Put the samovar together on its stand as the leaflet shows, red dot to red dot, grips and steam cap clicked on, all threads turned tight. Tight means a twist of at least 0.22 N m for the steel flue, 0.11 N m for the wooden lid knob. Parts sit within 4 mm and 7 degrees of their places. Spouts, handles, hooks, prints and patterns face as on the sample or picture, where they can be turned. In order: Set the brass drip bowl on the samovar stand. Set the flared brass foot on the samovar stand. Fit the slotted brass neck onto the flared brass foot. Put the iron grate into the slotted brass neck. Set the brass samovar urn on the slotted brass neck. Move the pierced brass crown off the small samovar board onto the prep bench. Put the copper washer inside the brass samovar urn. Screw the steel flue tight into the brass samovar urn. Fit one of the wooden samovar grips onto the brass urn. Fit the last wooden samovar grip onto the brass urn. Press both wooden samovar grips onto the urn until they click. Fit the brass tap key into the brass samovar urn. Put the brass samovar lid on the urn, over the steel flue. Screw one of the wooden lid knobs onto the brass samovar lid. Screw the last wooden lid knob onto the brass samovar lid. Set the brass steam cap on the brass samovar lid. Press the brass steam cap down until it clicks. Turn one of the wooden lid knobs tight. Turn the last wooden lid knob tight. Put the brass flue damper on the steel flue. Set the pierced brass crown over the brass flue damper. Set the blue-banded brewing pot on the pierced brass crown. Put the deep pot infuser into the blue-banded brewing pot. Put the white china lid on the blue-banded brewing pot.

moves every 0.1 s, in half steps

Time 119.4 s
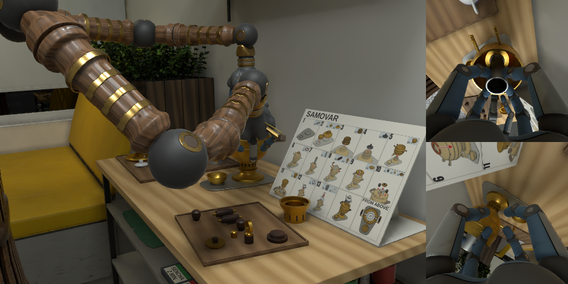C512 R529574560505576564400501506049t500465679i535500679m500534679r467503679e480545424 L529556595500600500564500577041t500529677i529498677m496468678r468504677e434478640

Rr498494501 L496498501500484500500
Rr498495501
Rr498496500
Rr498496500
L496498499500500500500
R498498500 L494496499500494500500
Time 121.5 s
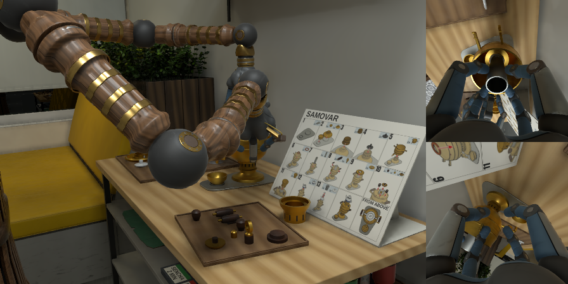C512 R529574560505576564400500506049t500465679i535500679m500534679r465499679e480545424 L528556594500600500549500587058t500539678i539501678m501461679r461500678e434479640

hold
hold
Lt500500501m500499500
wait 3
R495494495 L498496499
R492490492 L498490499r500500501
R488484484 L496478501
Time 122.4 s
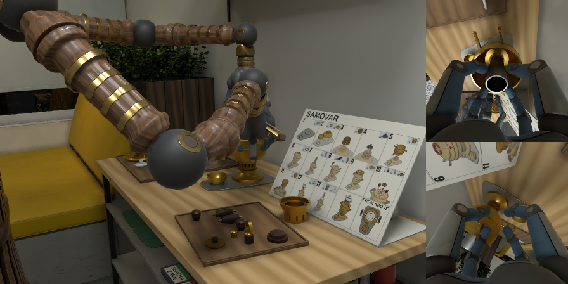C512 R529574560505576564400500507049t500465679i535500679m500534679r465500678e480545423 L528556594500600500549500587062t500541679i541500678m500459679r459500678e434478640

R486480475499504502500t500503500i497500500m500498500r502500500 L496464501500498500500
R494480456496510509500t500505500i495500500m500496500r504500500 L494448493500494500500
R506482437493516514500i496500500 L491440480500488500500t500497500i498500500m500502500r503500500e510470491
R520486421490524519500t500503499i497500499m500497499r503500499 L482460449500478500500t500491500i493500500m500508500r509500500e513480487
R529488413487530524500t500506497i492500497m500492497r507500497 L475490420500468500500t500497500i499500500m500501500r502500499e518500479
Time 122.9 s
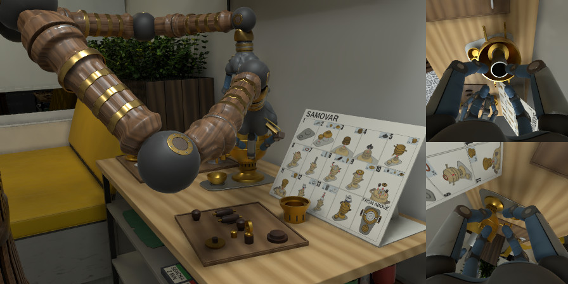C512 R529569545505580560402491520041t500470679i530500679m500531678r469500678e476544416 L527543588501600500539500592056t500537679i539500679m500461679r462500679e435472640

R534490410486536526500t500499500i499500500m500499500r501500500 L472518408500462502500t500496498i494500498m500506498r507500497e522514472
R536490407484538528500t500498501i501500501 L473534410500460502500t500497500i499500500m500502500r503500500e525524467
R536492407482542529500r498500502 L471544414498458500500t500496501i497500501m500504501e525530467
R536490409482546527500i502500501 L472546418498456500500t500497501i498500501m500503501r502500501
R534490410481548525500 L472546416498452500500t500498500i496500500m500505500r503500500
